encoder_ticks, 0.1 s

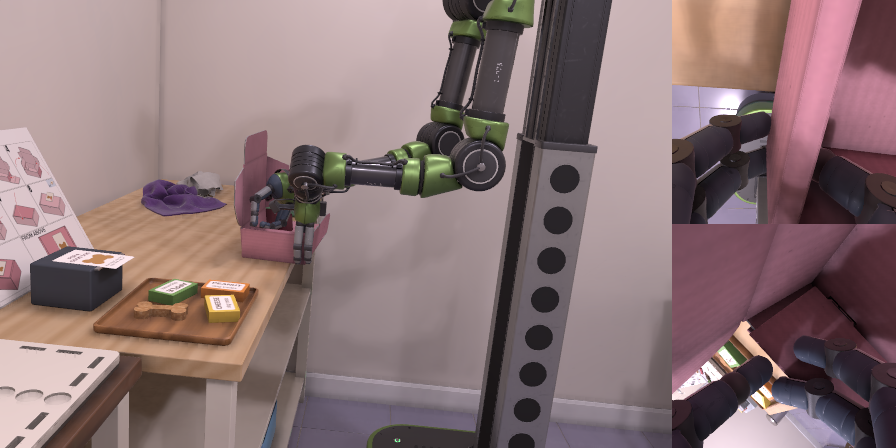R joints -26 1 78 106 -22 89, 542 114 77, 35 66 -66, -65 -34 -68, 6, tips 0 -16 145, 12 15 147, -12 -1 139. L joints 0 -4 94 47 -89 89, 436 128 20, 1 -11 -99, 0 -99 11, 3, tips 0 7 143, 12 -16 146, -12 -10 145. Torso joints 748. Base. Camera 310 1495 414, 4 -97 -22, -99 -6 8
1756,2063,2938,3255,1799,3066,6,0,-16,145,12,15,147,-12,-1,139,2054,2001,3115,2578,1031,3063,3,0,7,143,12,-16,146,-12,-10,145,748,0,0,2048

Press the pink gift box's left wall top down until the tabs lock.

1757,2070,2912,3287,1796,3025,14,0,-16,145,12,14,146,-12,16,147,2052,2003,3109,2578,1030,3059,0,0,4,142,12,-12,145,-12,-6,144,747,0,0,2048
